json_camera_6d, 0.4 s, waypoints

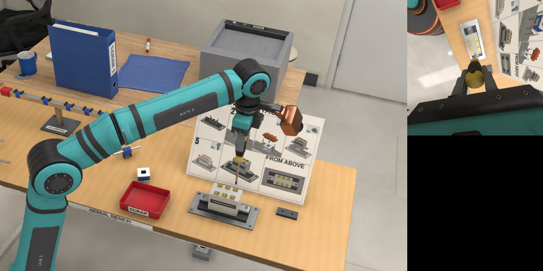R 111 22 1456, -6 77 63, 35 -58 74, 31. Camera 1230, 6 -78 -63
{"arm": {"position": [0.111, 0.022, 1.456], "rotation": [-0.934, -0.263, 0.240, 0.352, -0.577, 0.737], "gripper": 0.031}}

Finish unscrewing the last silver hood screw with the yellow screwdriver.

{"arm": {"position": [0.137, 0.040, 1.459], "rotation": [-0.226, -0.624, 0.748, 0.972, -0.100, 0.211], "gripper": 0.022}}
